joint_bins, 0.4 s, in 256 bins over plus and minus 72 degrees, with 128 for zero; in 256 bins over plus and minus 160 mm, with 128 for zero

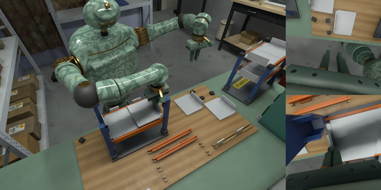R joints 111 10 -98 94 -104 100 67, 430 17 211, -8 2 -100, -28 -96 0, 5. L joints 117 77 -87 116 -128 136 -32, 393 380 294, 0 0 -100, -37 -93 0, 21. Torso joints 301. Base. Camera 794 -364 813, -54 45 -71, 67 74 -5

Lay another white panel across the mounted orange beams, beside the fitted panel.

127 128 128 128 128 127 128 1 128 128 128 128 128 128 128 48 128 128 128 128
